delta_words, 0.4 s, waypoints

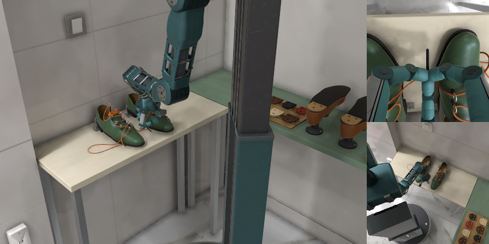R -166 882 1529, -17 98 8, -96 -14 -23, 0, tips 0 -7 138, 7 4 138, -7 4 136. Base. Camera 934, -1 49 87, 100 1 0

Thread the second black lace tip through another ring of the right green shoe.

R left 54 up 40 away 14 tipaway 5 cw 35 tipleft 22 open 1t500507495i492496494m506497496 B500500500
